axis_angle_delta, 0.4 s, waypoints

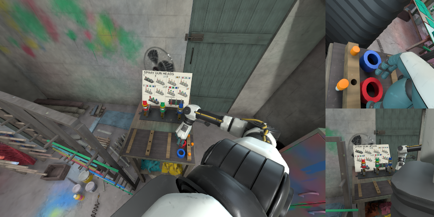R 250 -394 858, 0 0 -100, -23 97 0, 52, tips 15 13 125, 24 80 126, 7 80 125, -10 40 66, -21 39 59. Base. Head -40 45. Camera 53 -58 1538, 54 -45 -71, -64 -77 0

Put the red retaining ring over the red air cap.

position: 0.0 -0.1 -2.1; rotation: -0.35 0.56 0.75 0.6; gripper: 5.3; thumb: 0.0 0.0 0.0; index: 0.0 0.0 0.0; ring: 0.0 0.0 0.0; little: 0.0 0.0 0.0
base: 0.0 0.0 0.0
